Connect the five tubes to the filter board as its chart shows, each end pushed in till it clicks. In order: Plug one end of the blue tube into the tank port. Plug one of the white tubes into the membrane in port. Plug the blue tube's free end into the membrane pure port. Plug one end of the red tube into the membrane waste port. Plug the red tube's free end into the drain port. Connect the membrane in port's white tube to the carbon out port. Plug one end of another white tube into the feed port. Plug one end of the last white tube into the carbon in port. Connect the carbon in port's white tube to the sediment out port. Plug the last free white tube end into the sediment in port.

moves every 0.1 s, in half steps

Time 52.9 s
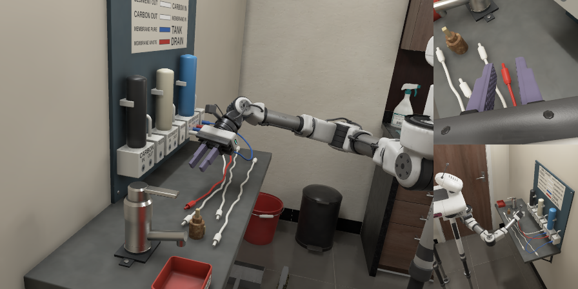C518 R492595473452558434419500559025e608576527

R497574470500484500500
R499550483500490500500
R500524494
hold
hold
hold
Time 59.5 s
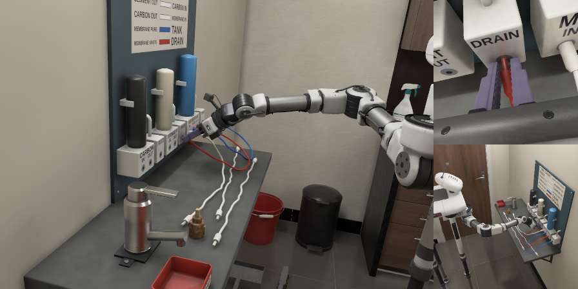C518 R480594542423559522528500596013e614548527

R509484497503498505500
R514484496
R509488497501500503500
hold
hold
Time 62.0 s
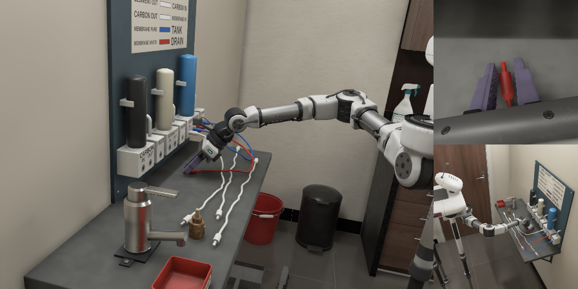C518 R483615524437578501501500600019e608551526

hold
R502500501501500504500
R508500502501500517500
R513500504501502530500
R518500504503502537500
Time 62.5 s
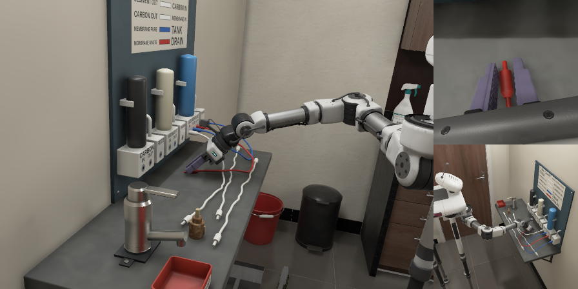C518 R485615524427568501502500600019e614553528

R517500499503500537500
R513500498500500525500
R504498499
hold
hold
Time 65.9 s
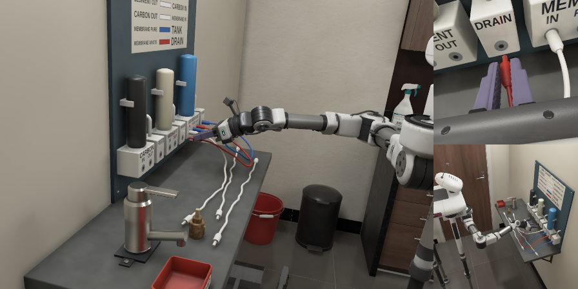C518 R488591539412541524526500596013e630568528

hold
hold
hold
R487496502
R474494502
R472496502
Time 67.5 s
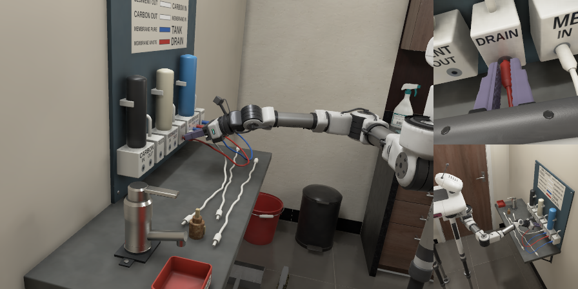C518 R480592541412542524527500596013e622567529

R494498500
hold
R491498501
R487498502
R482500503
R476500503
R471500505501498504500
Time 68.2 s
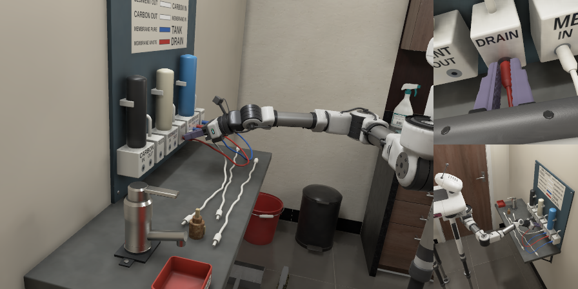C518 R480592541413542524527500596013e621567529

R467500506
R467502506
R472502504
hold
R476500503
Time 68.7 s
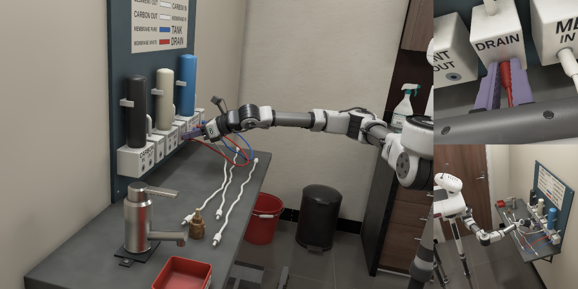C518 R479592541413542524526500597013e620566529

R491498501
R505498497501500503500
R508496496
R508496496
hold
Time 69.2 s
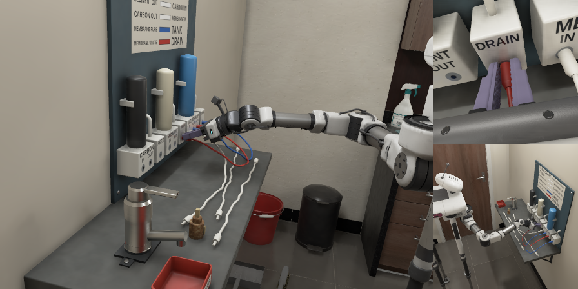C518 R479592541412542524526500596013e620568529

hold
R508496496499500502512
hold
hold
hold
hold
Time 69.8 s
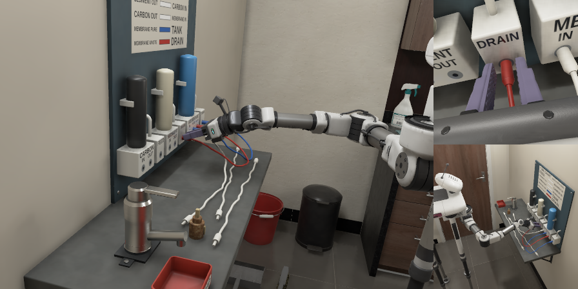C518 R480591541412541524526500596025e622568529

hold
R514494490501496498500e515480500
R542480474501490498500
R556474449501480498500e561442494
R547480425499470496500
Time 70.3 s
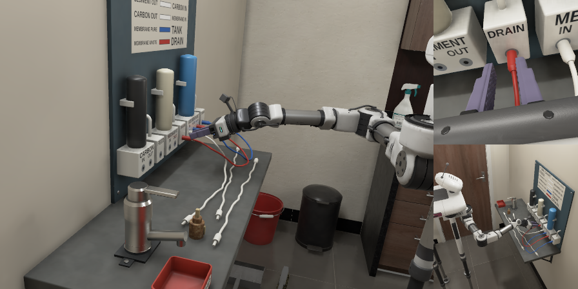C518 R487588536411542518520500598025e629562528

R523490407500462494500
R505498399500460494500e497418489
R496502400499458496500e486438491
R494504401500460494500
R495506404502460494500
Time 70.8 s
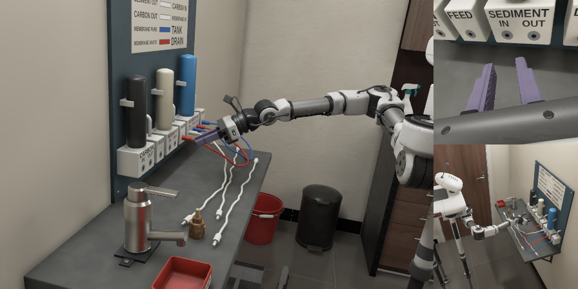C518 R490587515411545491490500600025e630546526

R496504402502458494500
R499504405501458496500
R499504405501460496500
R499506405501460496500
R498508407502460494500
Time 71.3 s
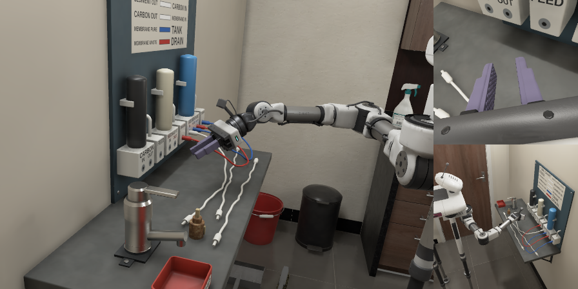C518 R489589488423550460454500589025e623562529

R499514410504460495500
R499518410504462495500
R501526412503462497500
R500530416503460497500
R501536418503460497500
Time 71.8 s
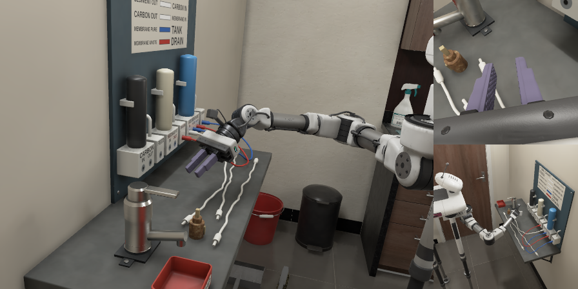C518 R489593467441554440429500570025e609571528

R500542420503462497500
R502544429505466497500
R501538444505472497500
R501526465503482499500
hold
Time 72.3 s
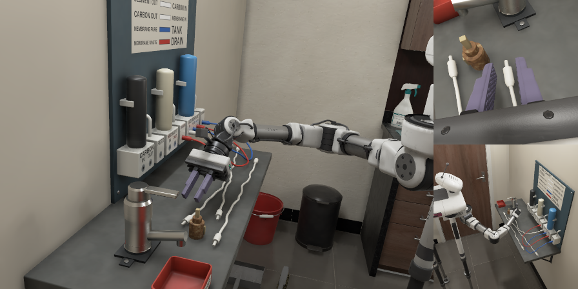C518 R490603449463557427411500545025e596578524

R501504498500498500500
hold
R500500500
R499512497500500500495
R497534491
R494552487498498499500
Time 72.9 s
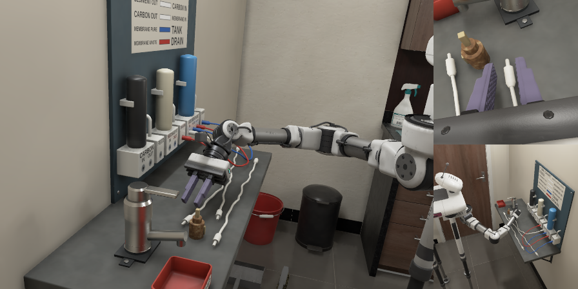C518 R490607448463557427410500544020e595580524

R495556490
R497544495
R499524497
R500510500
hold
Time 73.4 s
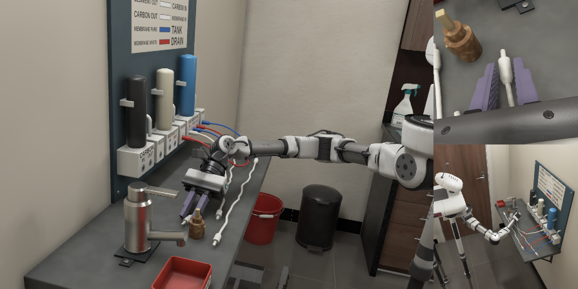C518 R489616447464557426410500544020e594585522

hold
R500500500500500500480
hold
hold
hold
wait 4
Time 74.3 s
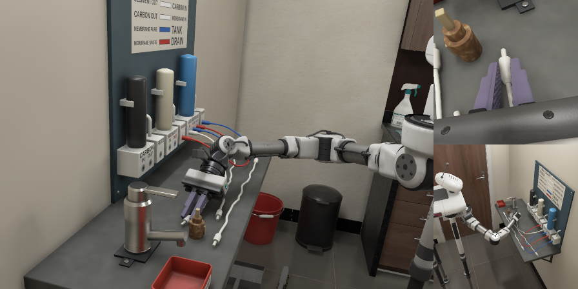C518 R489616447464557426410500544013e595585522

R499482504500512500500
R498462508500524500500
R499446510500532500500
R499440510500536500500
R498438514500538500500
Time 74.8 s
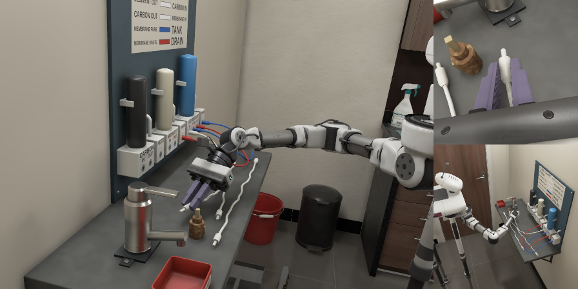C518 R489608448452557433419500558013e600574526

R498438514500540500500
R497442516500540500500e520370496
R495446515500538500500e519360487
R495450517499538502500e514366475
R494456519500538500500e511406478
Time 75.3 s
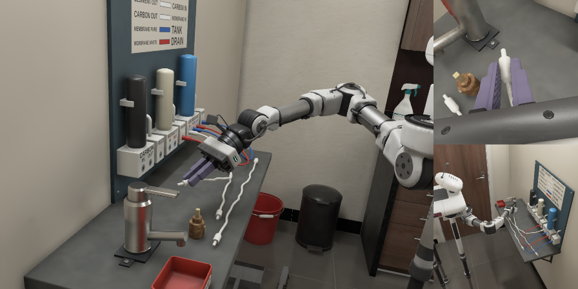C518 R488593453432557453443500582013e605542524

R494466525498540499500e509462490
R490470532498540499500
R488478538497540501500
R487484540499540502500
R485492541500540500500
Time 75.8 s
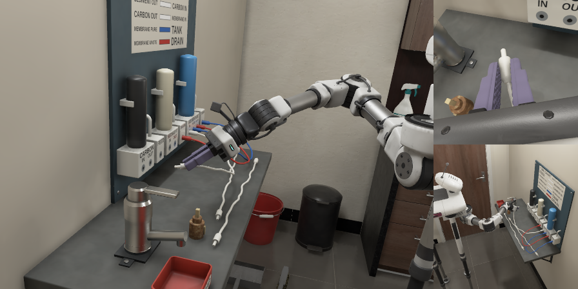C518 R486585460420556478473500596013e606539523

R484498543500540500500
R482502545498540499500
R479508546499540502500
R469518545500538500500
R460530540500536500500e443516488
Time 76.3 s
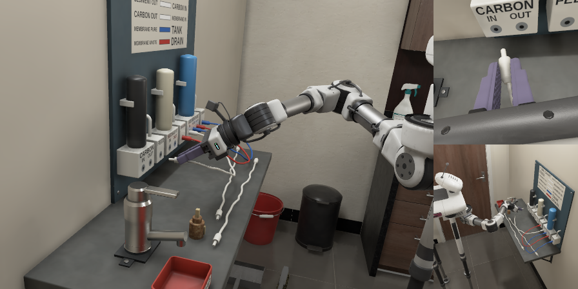C518 R480586472417556509510500599013e598544523

R456536532500530500500
R461536523500522500500
R475522511
R491508503500504500500
hold
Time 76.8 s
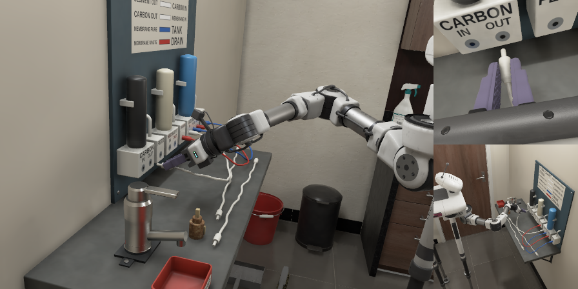C518 R472593477420556522526500596013e588548521

hold
R486498504
R474496509
R474498510
R483500507
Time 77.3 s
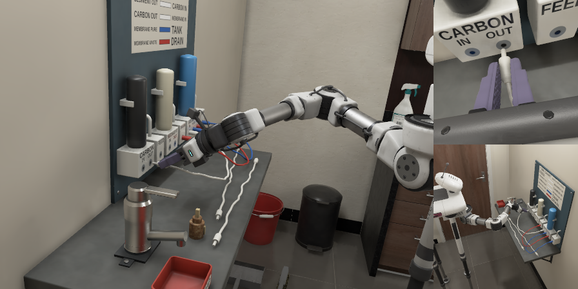C518 R468592478420556522526500596013e586549520

R491502503
R491504501
R491502503
R488500505
R484502505
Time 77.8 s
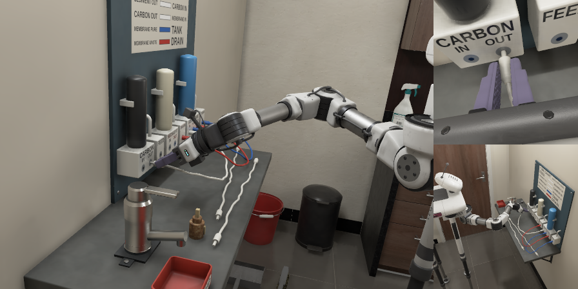C518 R466593479420556522526500596013e585549519

R481502508
R476502509
R475502511e487500494
R473504512e485502493
R468504515501502504500e489506496
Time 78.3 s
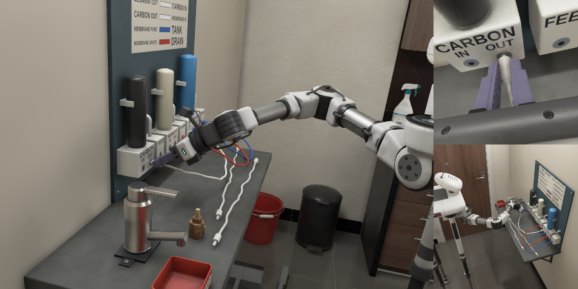C518 R464593480421557522526500597013e584548518

R465504516
R465504516
hold
R477504512
R490502505
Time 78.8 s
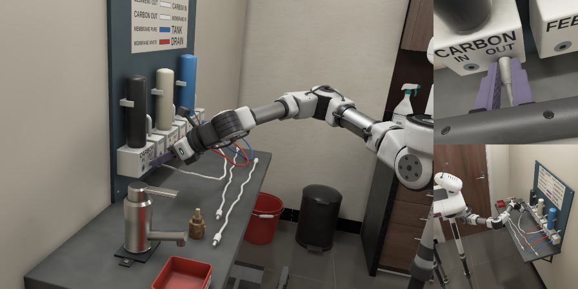C518 R463593480421557522527500596013e583549518

R504500499501500504500
R508500496501500503500
hold
hold
R507500498500500500512
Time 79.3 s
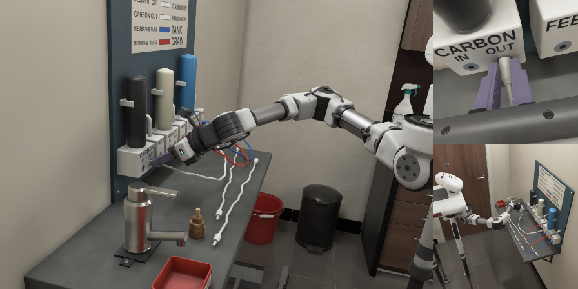C518 R463593480420556522526500596013e583549519

hold
hold
hold
hold
hold
R503498499500498500500
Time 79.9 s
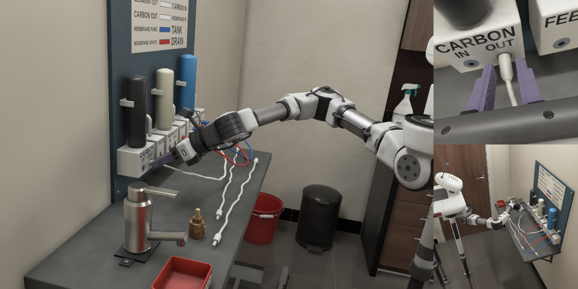C518 R464593480420556522526500596025e584549519

R525488489500486500500
R551478478500474500500e563478520
R563478474500466500500e576472520
R557484472500460500500
R546492475500458500500
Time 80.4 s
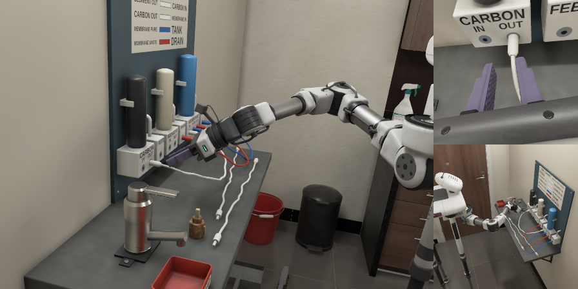C518 R474589475417556507508500600025e598545523

R538500479502458501500
R534506477501458498500e547460498
R532508479501456498500e539464496
R531508481501456498500e535486501
R533510483500458500500e529516507
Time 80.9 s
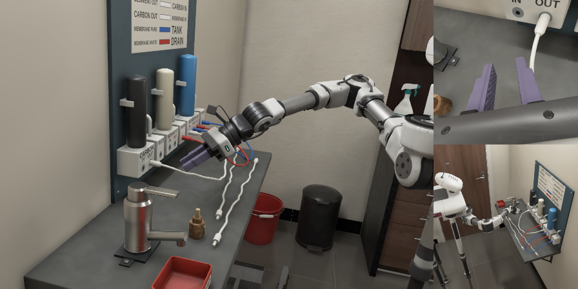C518 R485590469422557474468500595025e610539524

R533510483500458500500e524552516
R533512481500458500500e520594523
R533516481500456500500
R533518481500456500500
R533520483500456500500
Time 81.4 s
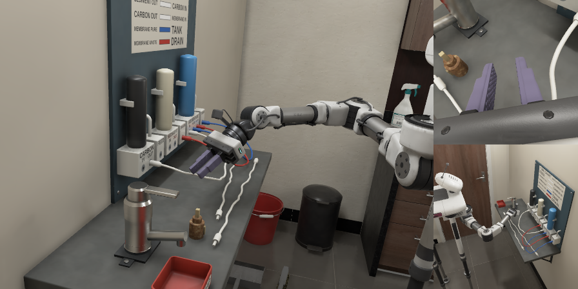C518 R493593465436557448437500577025e614560528

R533520483502458501500
R531524487502458501500
R531524487502458501500
R531526487500458500500
R531524487500458500500
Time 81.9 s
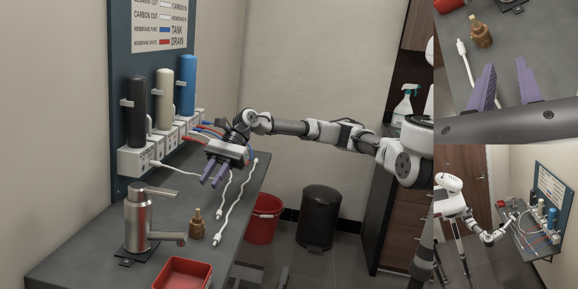C518 R501599461459557429413500549025e611577527

R531524487500458500500
R531524487502460501500
R526520491502466501500
R519514493501474498500
R509508497501486498500
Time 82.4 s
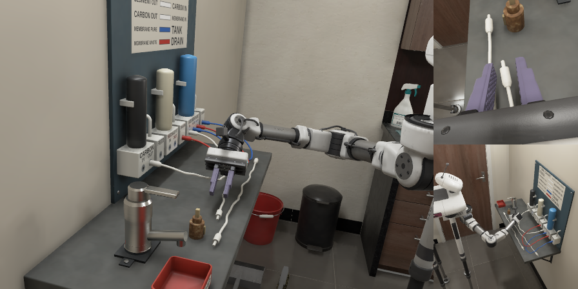C518 R508604459484557420402500520025e605582526

hold
hold
hold
R501524492497500501495
R503546484496498501500
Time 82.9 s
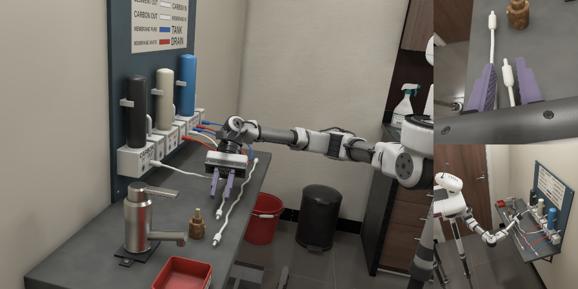C518 R508606458486557419402500517025e604583525

R503556484496498501500
R501548490
R501532496497500501500
R500516500
R500514500501500498480
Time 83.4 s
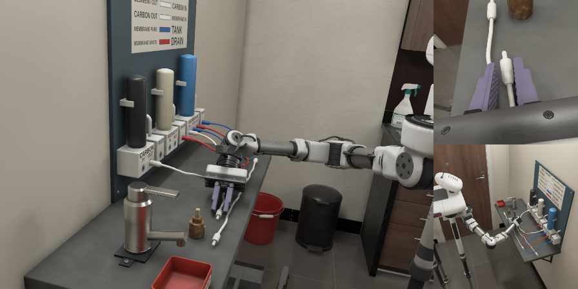C518 R509614456486554417401500516015e605590524

hold
hold
R496512501
hold
hold
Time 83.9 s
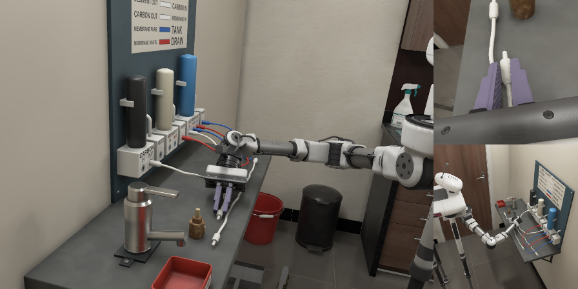C518 R509615456487553416401501516013e605590524

hold
hold
R494492505504512501500
R493470508504526501500
R494446513501534503500e550464516
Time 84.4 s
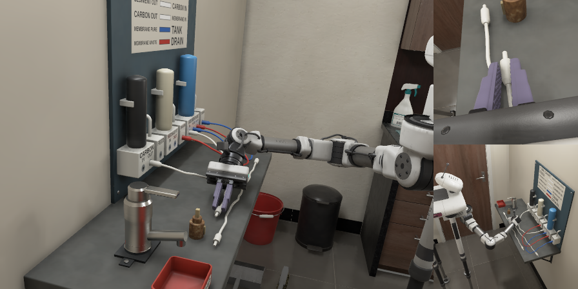C518 R508611457478555419404500527013e608589525

R497434516499536502500
R496434518500538500500
R492440518500538500500
R490446520500538500500
R486452523498538499500
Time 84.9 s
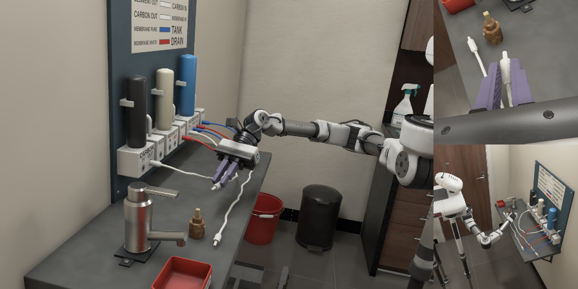C518 R506596461452555431418500557013e619577528

R484460524498540499500
R481466527500540500500
R478472529500540500500
R475476532500538500500
R473484533500538500500
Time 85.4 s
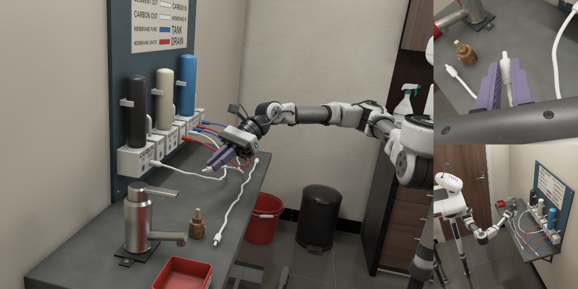C518 R501588469432554451442500581013e625559528

R472488535500538500500
R471490537499540502500
R471492537500540500500e488392473
R472494535500538500500e483432480
R471494539500540500500e481498500
